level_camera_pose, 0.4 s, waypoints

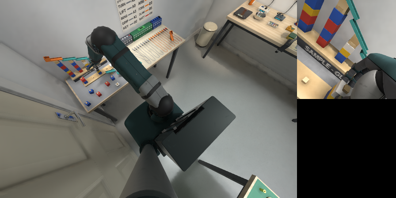R -461 723 570, -7 100 -4, -68 -2 73, 25, tips 15 28 124, 21 68 125, 3 68 125. Base. Camera 1583, 0 93 36, 100 0 0
R385681392493600496432498573025t500500500i500500500m500500500 B500500500

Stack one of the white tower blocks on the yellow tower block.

R385681392493600496432498573031t500497500i500503500m499503500
